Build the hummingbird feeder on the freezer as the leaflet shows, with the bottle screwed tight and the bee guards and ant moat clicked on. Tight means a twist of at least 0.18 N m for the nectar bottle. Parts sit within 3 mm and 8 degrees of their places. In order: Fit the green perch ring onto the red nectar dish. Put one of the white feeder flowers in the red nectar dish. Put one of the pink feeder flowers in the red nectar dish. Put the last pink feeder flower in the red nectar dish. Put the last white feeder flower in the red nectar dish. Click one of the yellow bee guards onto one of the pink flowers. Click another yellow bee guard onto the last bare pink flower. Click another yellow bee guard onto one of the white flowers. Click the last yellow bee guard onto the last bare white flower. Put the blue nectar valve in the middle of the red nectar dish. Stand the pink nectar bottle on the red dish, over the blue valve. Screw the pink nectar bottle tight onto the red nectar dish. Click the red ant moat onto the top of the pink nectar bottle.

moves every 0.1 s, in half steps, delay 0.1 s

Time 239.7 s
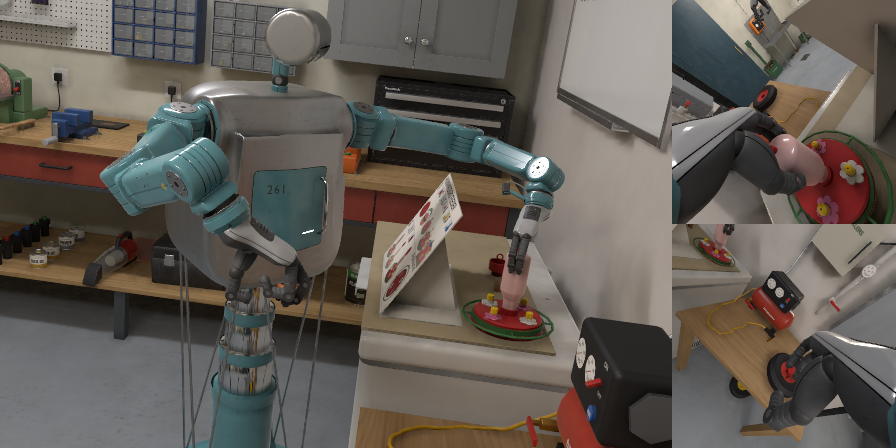C517 R486604478500600500600500502026t516518607i516575608m506544574e426576531 L618628624500600500538500593048t516486624i524423625m507423625e593575705

Le500478502
Le503478495
Le500478500
Le503478494
Le501478496
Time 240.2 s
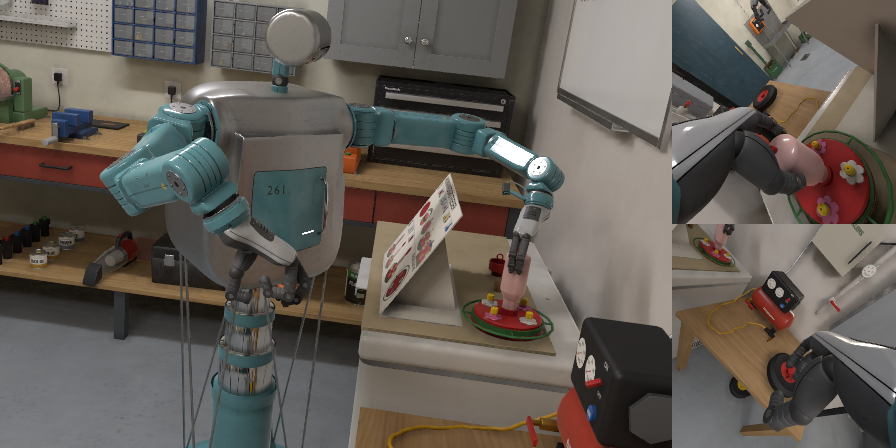C517 R486604478501600500600500502026t516518607i516575608m506544574e426576531 L618628624500600500538500593048t516486624i524423625m507423625e593569704

Le501478496
Le501478496
Le503476492
hold
hold
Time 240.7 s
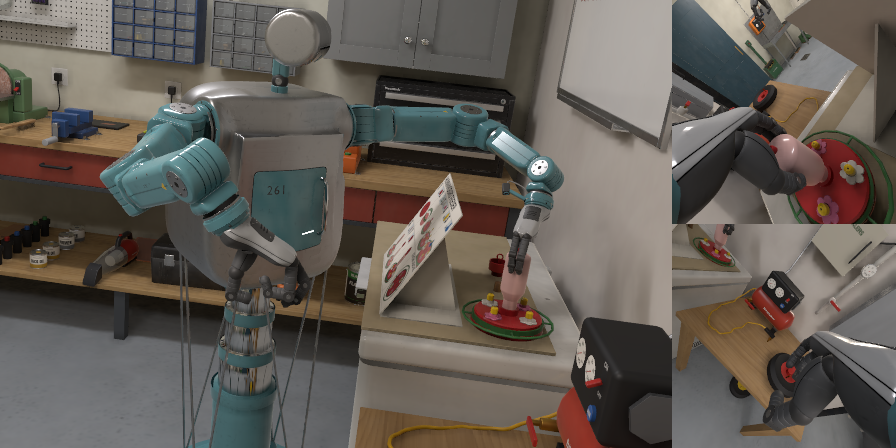C517 R486604478500600500600500502026t516518607i516575608m506544574e426576531 L618628624500600500538500593048t516486624i524423625m507423625e594563703

hold
hold
L500500500500500500500
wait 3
L500504500500498500500t501485498i499507499m500507498
L500506500502496500500t500497500i500502500m500502500
L500506500502494500500t500501500i500499500m500499500
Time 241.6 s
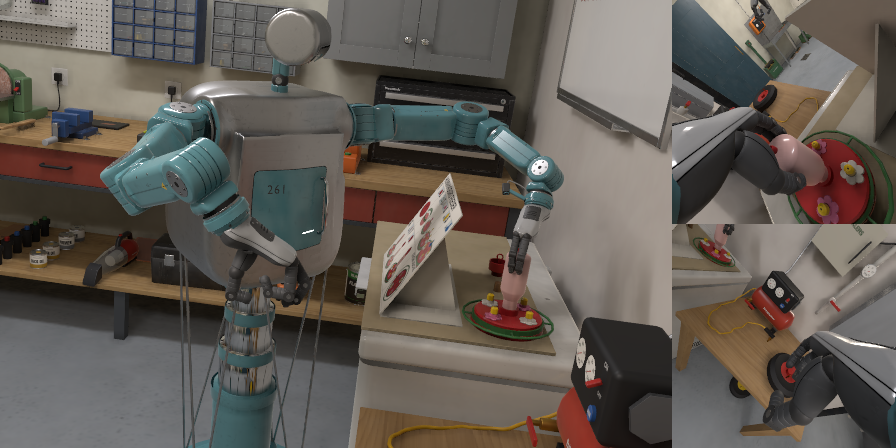C517 R486604478500600500600500502026t516518607i516575608m506544574e426576531 L619628624500600500537500593048t516486624i524422625m507422625e594563703

L500506500502488500500t500501500i500498500m500499500
L500504502500462500500t500501500i500497500m500498500
L500500502500434500500t500502500i500497500m500497500
L500498502500424500500t500506500i500493500m500493500
L500496500500426500500t500504500e486510534
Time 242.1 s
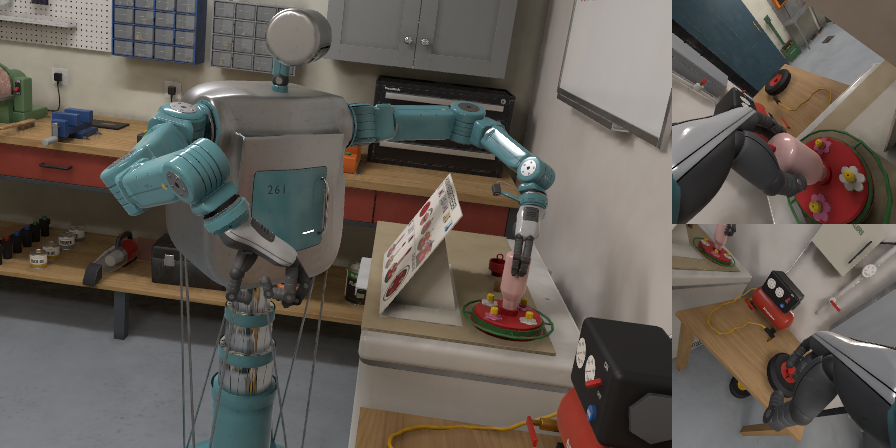C517 R486604478500600500600500502026t516518607i516575608m506544574e426576531 L619629624500600501510499599054t515489624i524419625m507420625e592563709

L500496498498434500500
L500496500500444500500i500499500
L500498502500462500500
L502498500
hold
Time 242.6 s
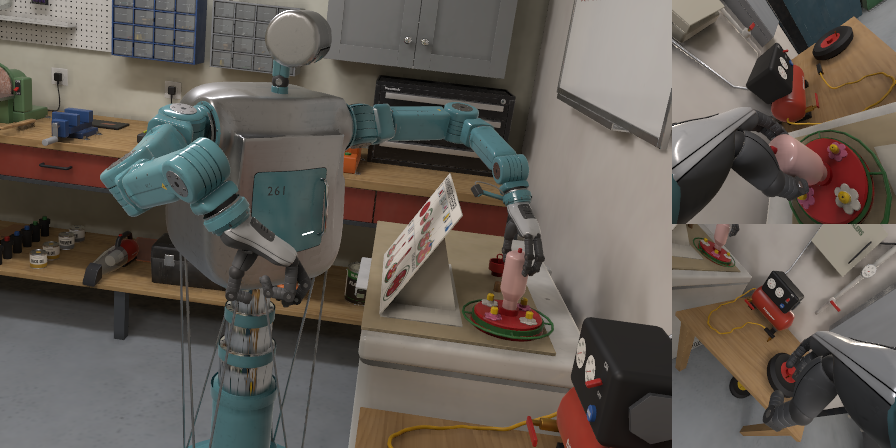C517 R486604478500600500600500502026t516518607i516575608m506544574e426576531 L618628624500600501457499590064t515493624i524414625m507414625e589564714

hold
Lt500498500i500501500m500501500
Lt500494500i500505500m500505500
L500502500500502500500
L500502500500504500500t500495500i500505500m500505500
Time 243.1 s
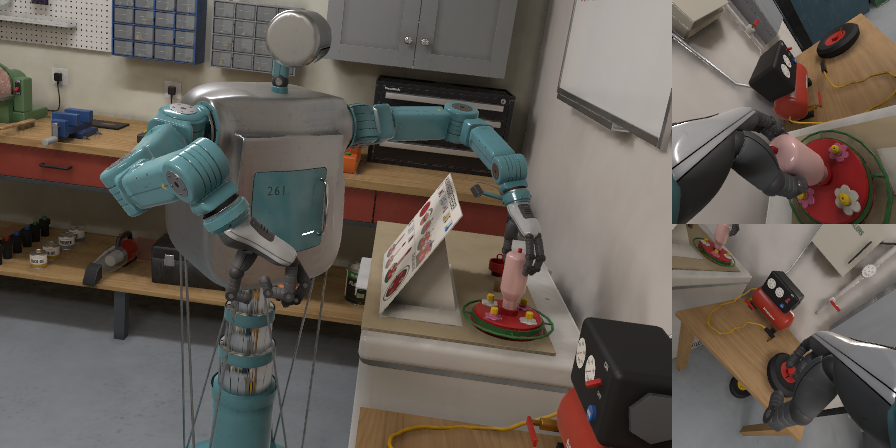C517 R486604478500600500600500502026t516518607i516575608m506544574e426576531 L619628624500600501456499590058t515489624i524416625m507417625e590564714

L500500500500506500500t500496500i500505500m500505500
L500500500498510498500t500501500i500505500m500505500
L500500500498514498500i500505500m500505500
L498502500500534500500t500495500i499502500m500502500
L498504502502560502500t500485498i499504499m500504498
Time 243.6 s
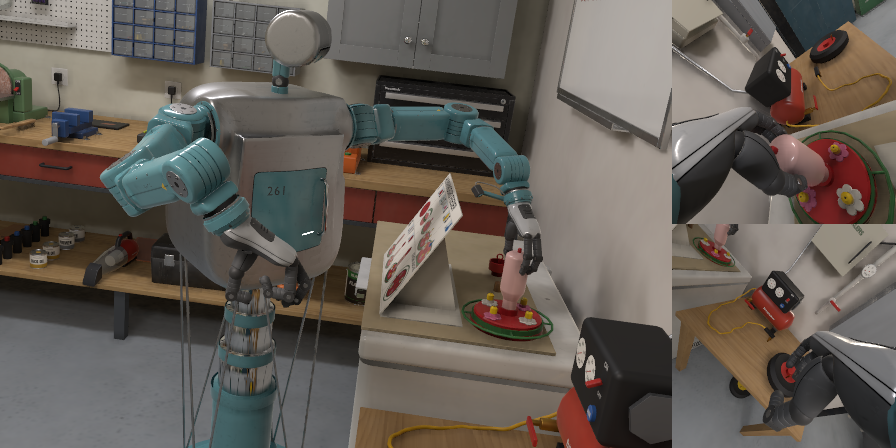C517 R486604478500600500600500502026t516518607i516575608m506544574e426576531 L619628624500600500466500594051t516489624i524422626m507423626e589565715

L500506502502580500500t501477497i499508499m499507498
L502508500500590500500t501478496i499510498m499509497
L502508500500598500500t500478496i499512498m500511497
L500506500500604500500
L500506500500606500500m500511498
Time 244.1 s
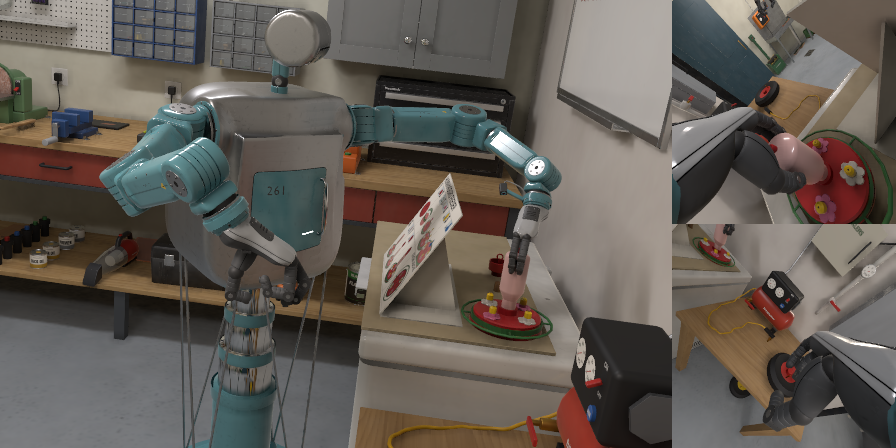C517 R486604478500600500600500502026t516518607i516575608m506544574e426576531 L618629625500600500542500591048t516485624i524422625m506423625e593564705

L500508500500606500500
L500508500500606500500
L500508502502608500500
L500506502502604500500
L500508502504598499500
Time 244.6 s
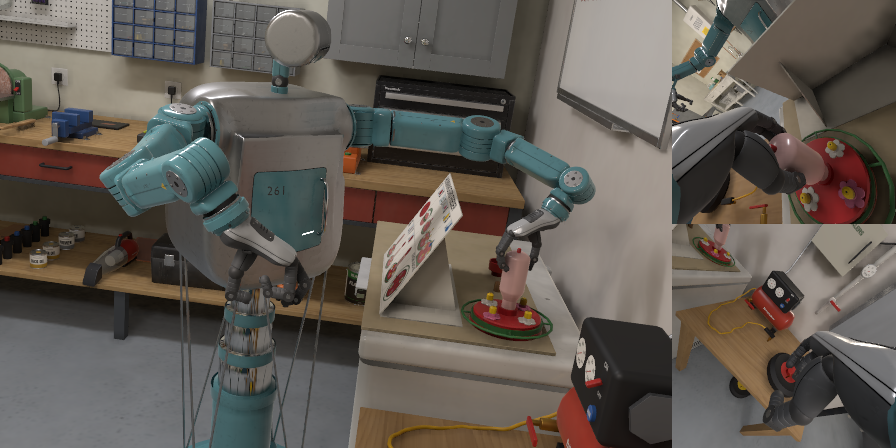C517 R486604478500600500600500502026t516518607i516575608m506544574e426576531 L618629624500600499599500516047t516485624i524422625m506423625e597567677

L502508502504576499500
L502506502502538500500
L502506502502512498500
hold
hold
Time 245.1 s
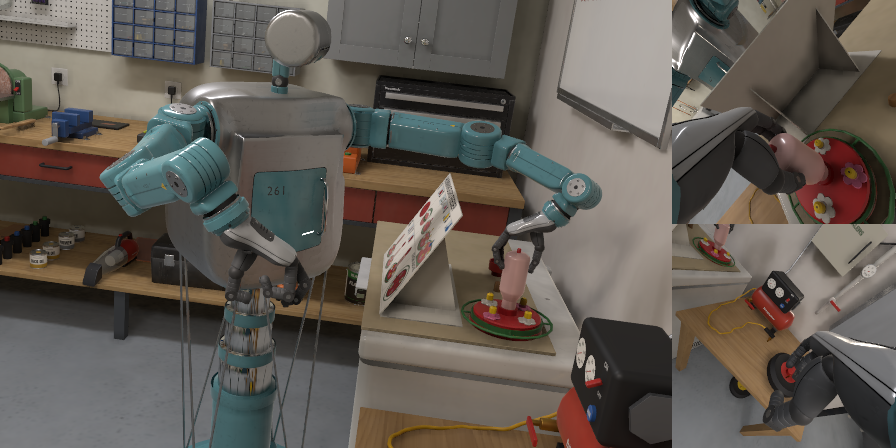C517 R486604478500600500600500502026t516518607i516575608m506544574e426576531 L618629624499600499596500472047t516485624i524422625m506422625e595569664

L500500500500500500500
hold
L502502500
hold
L500500500500500500500
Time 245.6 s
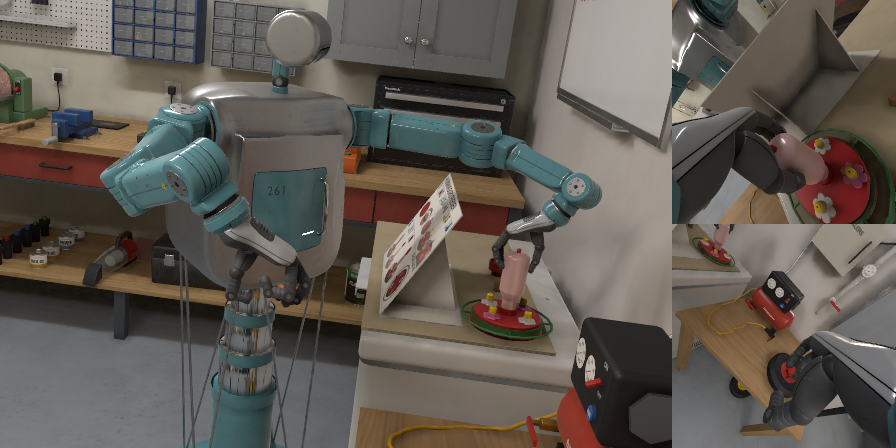C517 R486604478500600500600500502026t516518607i516575608m506544574e426576531 L618629624499600499596500472047t516485624i524422625m506422625e595569664

hold
hold
hold
L500504500502498500500t499484498i499509499m500508498
L502506502504496497500t500495500i500503500m500503500
L502506502504494497500t500501500i500499500m500499500
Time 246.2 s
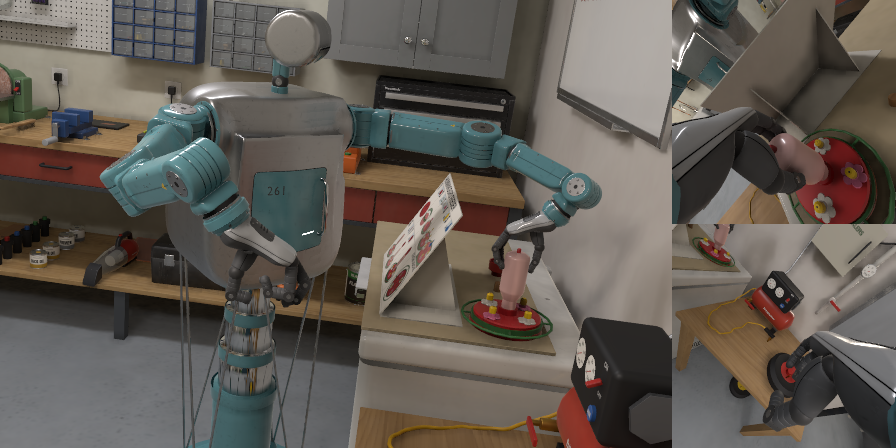C517 R486604478500600500600500502026t516518607i516575608m506544574e426576531 L618629624499600499596500473048t515485624i524422625m506422625e595569664

L502506502504488499500t501501500i500499500m500499500
L502506502502462500500t501501500i500498500m500498500
L502502500500432500500t501502500i500498500m500498500
L502498502500408500500t500505500i500495500m500494500e511492583
L502496502500396500500t500506500i499494500m500493500
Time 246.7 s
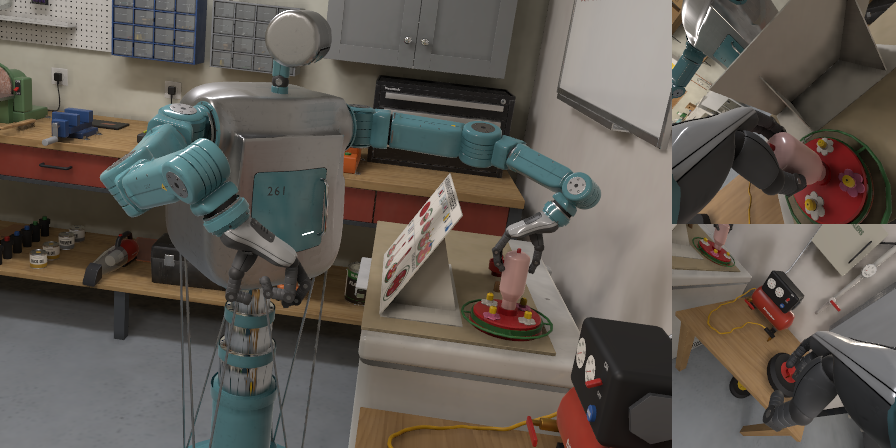C517 R486604478500600500600500502026t516518607i516575608m506544574e426576531 L618630624501600501600499501053t515487624i524419625m506419626e596569670

L500496502500390500500t500504500m500496500
L498496500498388500500i500499500
L500496500498388500500
L500496502498394500500e475490602
L498496500496422501500
